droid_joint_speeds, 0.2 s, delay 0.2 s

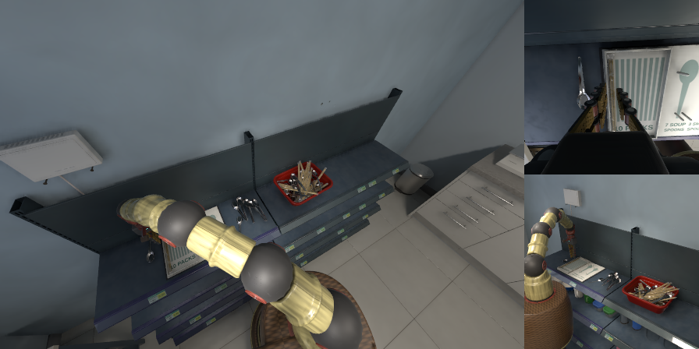R joints -53 54 17 54 0 55 36, 500 617 71, -1 -1 -100, 28 -96 0, 20. Torso joints 447. Base. Camera 56 186 956, 65 -14 -75, -20 -98 1

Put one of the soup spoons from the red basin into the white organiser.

[0.22, -0.38, 0.16, 0.40, -0.05, -0.10, -0.19, 0.80, 0.000, 0.000, 0.000, 0.00]
